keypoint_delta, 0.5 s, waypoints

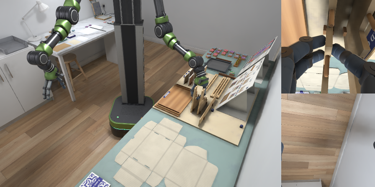R -524 666 891, -5 98 -18, -32 -19 -93, 126, tips 0 -75 146, 12 74 147, -12 74 147. L 354 807 982, -22 93 -30, 81 0 -59, 5, tips 0 11 145, 12 -11 146, -12 -11 146. Base. Camera 914, -2 61 79, 100 3 0

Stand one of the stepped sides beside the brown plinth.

R499500500501500501501500501 L495473500495499501502499496t500473484i500521489m500521489 B500500500
